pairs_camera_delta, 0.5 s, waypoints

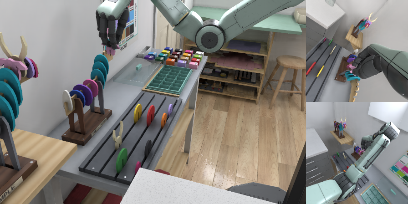R -133 -201 959, -13 85 51, -52 38 -77, 1, tips 20 46 149, 31 66 150, 9 66 150, -13 52 67. Base. Camera 580, 3 -87 -50

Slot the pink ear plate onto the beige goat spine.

position x=-34 y=-20 z=+34 rotation rx=+0.0 ry=-9.2 rz=-5.2 grip=-1 thumb thumb_x=+1 thumb_y=+10 thumb_z=-3 index index_x=-1 index_y=-5 index_z=-2 middle middle_x=-1 middle_y=-5 middle_z=-2 ring ring_x=+0 ring_y=+0 ring_z=+0 | base forward=+0 left=+0 turn_left=+0.0
